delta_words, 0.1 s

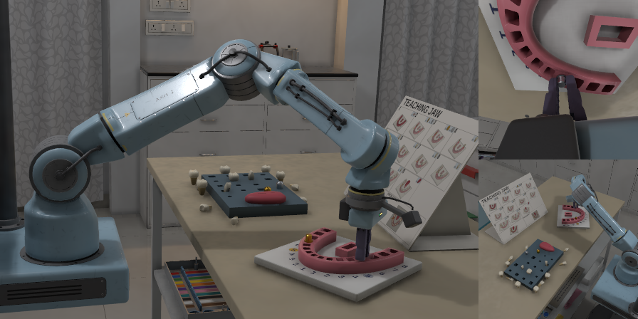R 236 439 1174, 0 100 0, 46 0 89, 12. Base. Camera 494, 1 23 97, 100 -3 0

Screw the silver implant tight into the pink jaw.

R down 7 away 2 tipaway 0 open 13 B500500500
